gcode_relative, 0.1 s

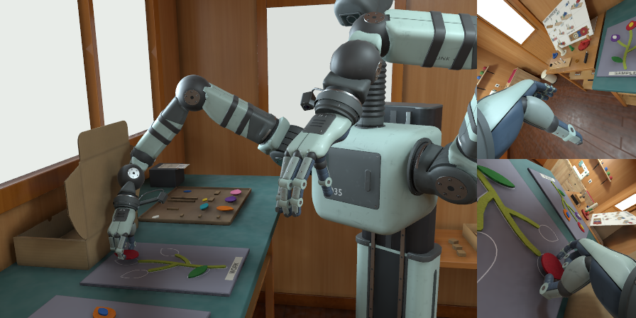R 476 -409 21, 1 1 -100, 78 63 1, 22, tips 14 15 91, 14 63 92, 6 37 56, -8 35 49. L 504 165 292, 0 0 -100, -100 0 0, 81, tips 13 10 103, 18 -89 104, 3 -89 105, -11 -90 102. Base. Camera 971 526 475, -67 -71 -21, -72 69 -3

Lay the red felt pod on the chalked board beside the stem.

T1 G91 G1 X0.8 Y-0.1 Z-1.8 A0.0 B0.0 C-0.5 S7.1
